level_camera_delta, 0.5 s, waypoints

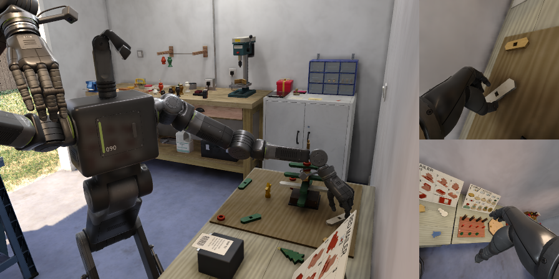R -308 137 615, 0 100 0, 60 0 -80, 96, tips 15 -12 123, 21 106 124, 4 106 125, -13 107 122, -28 104 102. L 471 692 1088, 18 98 10, -47 0 88, 27, tips 15 -18 125, 15 -76 126, 6 -43 74, -10 -40 66, -22 -39 59. Base. Camera 739, -1 33 94, 100 4 0

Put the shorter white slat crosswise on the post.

R500500500 L499511500500500500492t500495500i500506500m500500499r500500500l500500500
